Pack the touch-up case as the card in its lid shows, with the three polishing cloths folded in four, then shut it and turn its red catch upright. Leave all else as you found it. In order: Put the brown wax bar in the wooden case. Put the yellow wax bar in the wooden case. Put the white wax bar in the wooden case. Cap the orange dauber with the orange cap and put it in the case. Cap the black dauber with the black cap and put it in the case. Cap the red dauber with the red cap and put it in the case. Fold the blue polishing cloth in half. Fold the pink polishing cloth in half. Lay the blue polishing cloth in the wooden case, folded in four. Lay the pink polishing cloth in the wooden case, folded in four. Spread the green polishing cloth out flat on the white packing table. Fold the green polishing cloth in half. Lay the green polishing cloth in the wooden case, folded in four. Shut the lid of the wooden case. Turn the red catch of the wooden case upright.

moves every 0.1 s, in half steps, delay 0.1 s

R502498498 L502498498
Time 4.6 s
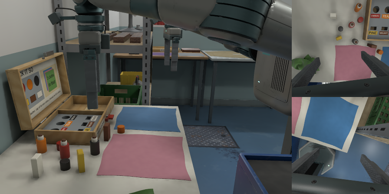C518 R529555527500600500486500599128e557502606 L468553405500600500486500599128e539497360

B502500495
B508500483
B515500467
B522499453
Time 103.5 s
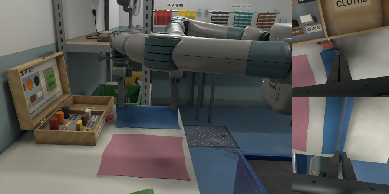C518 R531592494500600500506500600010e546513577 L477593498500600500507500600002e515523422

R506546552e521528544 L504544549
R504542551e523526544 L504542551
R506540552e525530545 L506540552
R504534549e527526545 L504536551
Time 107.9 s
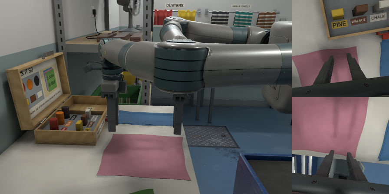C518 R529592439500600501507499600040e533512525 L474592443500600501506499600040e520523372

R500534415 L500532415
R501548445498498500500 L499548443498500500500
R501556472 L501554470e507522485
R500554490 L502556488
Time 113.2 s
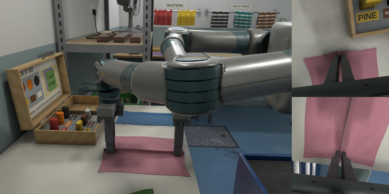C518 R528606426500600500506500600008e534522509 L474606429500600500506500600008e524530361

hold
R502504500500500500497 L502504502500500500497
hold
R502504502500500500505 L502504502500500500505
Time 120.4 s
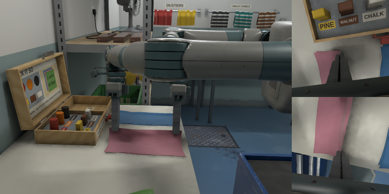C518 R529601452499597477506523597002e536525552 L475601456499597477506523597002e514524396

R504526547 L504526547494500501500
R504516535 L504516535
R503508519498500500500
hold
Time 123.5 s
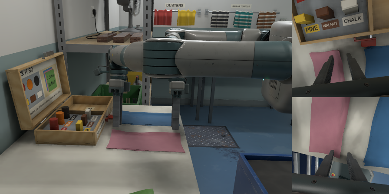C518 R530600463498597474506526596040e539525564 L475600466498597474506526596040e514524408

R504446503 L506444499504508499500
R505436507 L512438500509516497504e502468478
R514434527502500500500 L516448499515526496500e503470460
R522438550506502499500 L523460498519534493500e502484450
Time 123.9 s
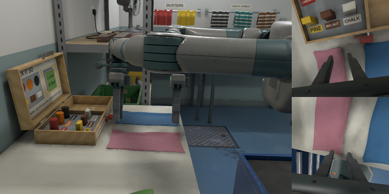C518 R530591464498597474506526596040e540519565 L476591466498598478513522597044e514519404

R534450577508502499500 L525474498521538493500e504498442
R541460594511504498500 L529484497524540492504e504510438
R545468605511504498500 L531490497521542493500e506514438
R547472609511504498500 L536492494521542493500e508510439
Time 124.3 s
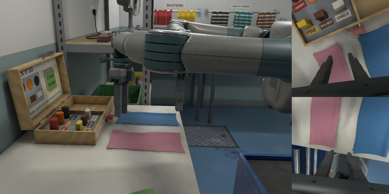C518 R535585474498597478508522597040e543514572 L479588466498599489531512594048e514518397

R547474609511504498500e555474584 L544494491517544493500e510512441
R549476610511504498500e559474583 L553494489515546494500
R548474612512504498500 L563498484509546495500
R548476612512504498500 L570502479505548497500
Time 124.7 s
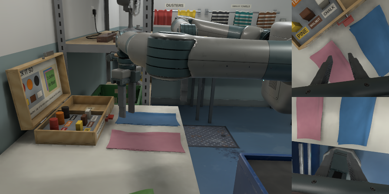C518 R542580494498599484510517598040e554509588 L487588464499600499555501583048e516520385

R548474612512502498500 L577502476502548498500
R548474612512504498500 L579502475500548498500
R549474610512504498500e580482578 L581504475500548498500
R549474610512504498500 L582504473500548498500
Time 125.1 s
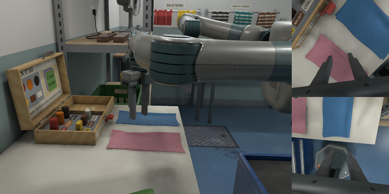C518 R549576511498599489512511599040e566506601 L499588461499600500575500567048e518521378

R549476610512504498500 L582504473500548498500
R547474609511504498500 L582504473500548500500
R547476607511504498500 L581504475500548500500
R544476603511502498500e593498560 L577504476498546500500e510500477
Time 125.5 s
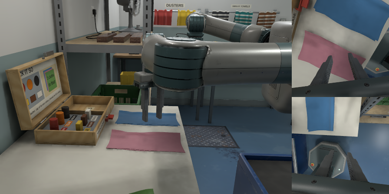C518 R555573526499600494514506599040e576505610 L510589457499600500588500548048e519522374

R538480586511502498500 L566502481498538498500e505498481
R529484566509502497500e559498532 L552502482498530498500
R519488542 L533502487500518498500e504502488
hold
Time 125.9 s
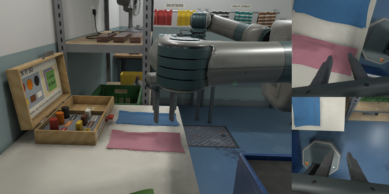C518 R561570539499600499515501599040e590504619 L519589455500600500596500529048e520522370

L507498497500504500500
hold
hold
L502498498
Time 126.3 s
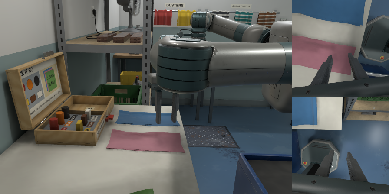C518 R561570541500600500516500599040e592505620 L521590454500600500596500527048e521522369

B500500499
B504501490
B511502475
B518503458
B523504444
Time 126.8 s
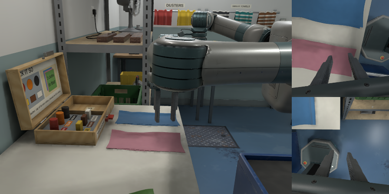C518 R563569543500600500519500598040e595504622 L519589458499600500597501523048e516522374

B527504435
B528504433
B526504438
B522503447
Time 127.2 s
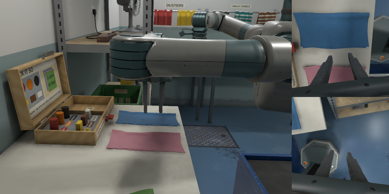C518 R566570558500600500536500593040e613505629 L508590482500600500600500506048e491522399

B516502461
B508501478
hold
hold
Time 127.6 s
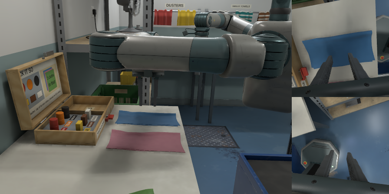C518 R571570568500600499547500588040e626504632 L504590499500600500600500494048e477522418

hold
hold
hold
hold
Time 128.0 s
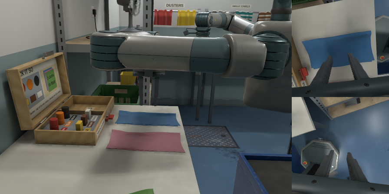C518 R572570567500600500547500588040e627504632 L505590498500600500600500494048e477522418

hold
L502500498
L500512498
L500526500
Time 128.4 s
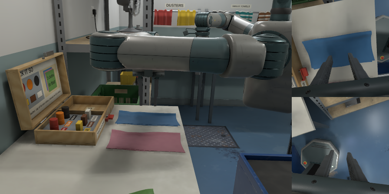C518 R572570567500600500547500588040e626504632 L505590498500600500600500494048e477522418

L500538500
L500546500
L500548500
L500550498
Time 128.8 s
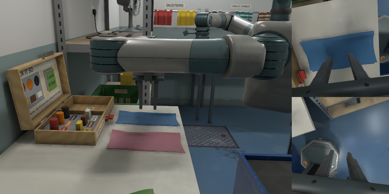C518 R572570567500600500547500588040e626504632 L505595499500600500600500494048e477525419

L500548500
L500542500
L502530500
hold
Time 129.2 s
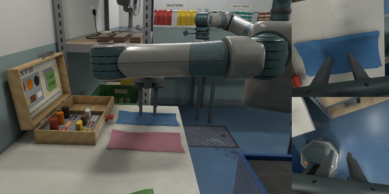C518 R572570567500600500547500588040e626504632 L505602499500600500600500494048e477530419

hold
hold
hold
hold
L501502496
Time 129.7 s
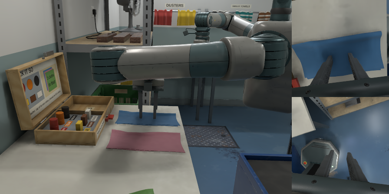C518 R572570567500600500547500588040e626504632 L505605499500600500600500494048e477531419

L501504496
L500506498
L500506498
L500506500
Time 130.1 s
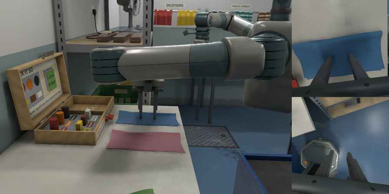C518 R572570567500600500547500588040e626504632 L505605499500600500600500494048e477532419

L500506498
L502508498
hold
L500506498
L500504498500500500494
hold
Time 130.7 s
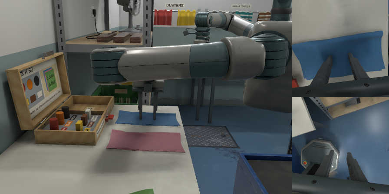C518 R572570567500600500547500588040e626504632 L505606499500600500600500494048e478532419

hold
hold
L500504498500500500494
hold
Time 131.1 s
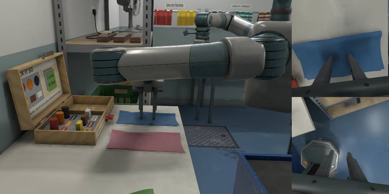C518 R572570567500600500547500588040e626505632 L505606499500600500600500494042e478532419

L500504498500500500494
hold
L500506498500500500495
hold
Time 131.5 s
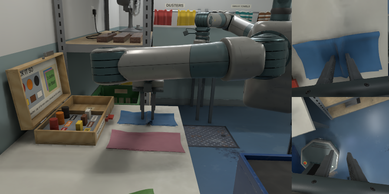C518 R572570567500600500547500588040e626505632 L505606499500600500600500494031e478532419

L500504498500500500493
hold
L500504498500500500495
hold
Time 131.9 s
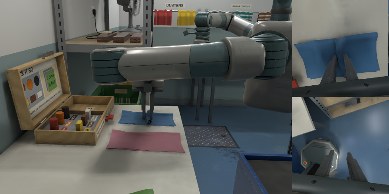C518 R572570567500600500547500588040e626504632 L504606499500600500600500494020e478532419

L502504498500500500494
hold
L500504498500500500497
hold
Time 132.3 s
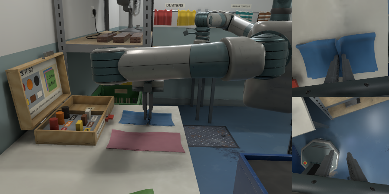C518 R572570567500600500547500588040e626504632 L505606499500600500600500494005e478532419

L500506498500500500497
hold
L500504498
hold
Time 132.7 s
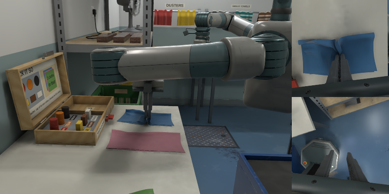C518 R572570567500600500547500588040e626504632 L505606499500600500600500494003e478532419

hold
L500492498500500500504
L500480498
L500468498
L500460498
L500458498
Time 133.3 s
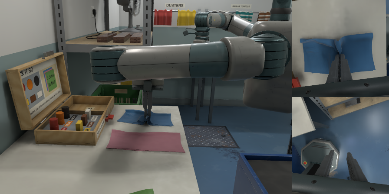C518 R571570567500600500547500588040e626504632 L504602499500600500600500494003e477530419

L500458498
L500458498
L500462498
L502472498
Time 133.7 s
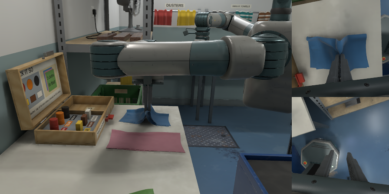C518 R572570567500600500547500588040e626504632 L504596499500600500600500494003e477527419

hold
hold
hold
L500498498
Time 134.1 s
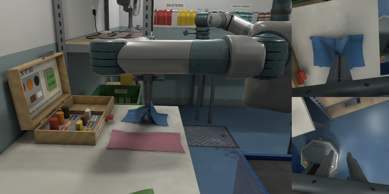C518 R572570567500600500547500588040e626504632 L504594499500600500600500494003e477526419

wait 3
L500482498
L500466498
L502450498
L502444498
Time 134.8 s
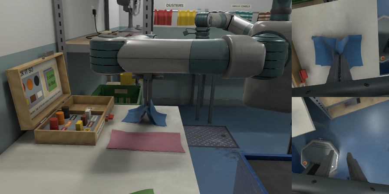C518 R572570567500600500547500588040e626504632 L504592499500600500600500494003e477524418

L502440500
L500438500
L498438500
L494436501
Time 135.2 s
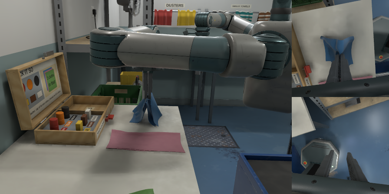C518 R572570567500600500547500588040e626504632 L504583499500600500600500494003e477520419

L485440508500498502500e503462507
L473446514e503466509
L460458520e502474511
L447470526
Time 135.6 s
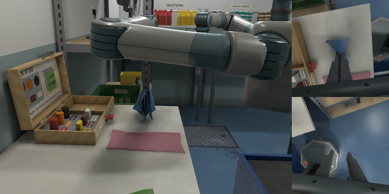C518 R572570567500600500547500588040e626504632 L501573501500600500600500494003e478513420

L440478529502498500500
L438484530
L438484530
L436486530
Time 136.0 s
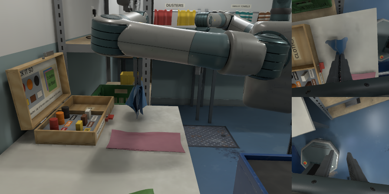C518 R572570567500600500547500588040e626504632 L491570506500600500600500495003e478512422

L436486532500498502500
L436488530
L442488529
L449490524
